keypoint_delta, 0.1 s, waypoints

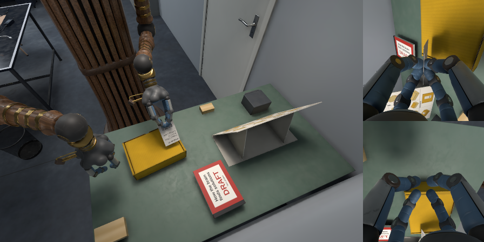R -325 693 287, -2 100 3, 32 -3 95, 24, tips 0 -22 179, 22 0 179, 0 22 179, -21 0 178. L -90 672 469, 31 70 -65, -85 51 14, 4, tips 0 12 177, 13 1 176, 1 -11 178, -11 0 177. Base. Camera 849, -2 81 58, 100 2 0

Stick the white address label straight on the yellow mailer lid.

R499500500501500496504500504t500501500i500500500m499501499r500500500 L437508463503500501496505502t500498499i496499498m499507496r506500497 B500500500
